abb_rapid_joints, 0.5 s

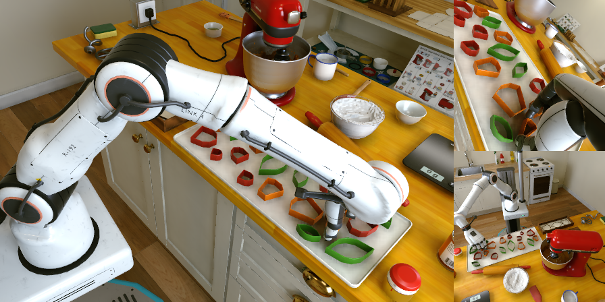R joints 44 33 85 21 75 -125, 590 -319 942, 0 -1 -100, 77 64 0, 20, tips 21 36 176, 22 93 178, 9 61 102, -14 57 91, -30 56 82. Torso joints 501. Base. Camera 39 -600 1649, 47 58 -67, 81 -58 6
MoveAbsJ [43.5,33.2,85.3,20.8,74.6,-124.7], vmax, fine, tool0;
g_MoveTo 19.8;
Set_thumb [21.4,36.1,176.3];
Set_index [22.1,93.0,177.9];
Set_middle [9.0,61.4,102.1];
Set_ring [-14.1,57.0,91.0];
Set_little [-30.0,55.6,82.1];
Set_torso [501.1];
Set_base [0.0,0.0,0.0];

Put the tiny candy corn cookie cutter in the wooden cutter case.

MoveAbsJ [43.2,30.6,84.6,18.7,77.7,-123.5], vmax, fine, tool0;
g_MoveTo 4.8;
Set_thumb [22.2,42.3,175.8];
Set_index [21.9,87.4,177.2];
Set_middle [9.1,62.0,93.6];
Set_ring [-13.9,58.1,83.7];
Set_little [-29.7,57.6,75.5];
Set_base [-0.1,-0.1,0.0];
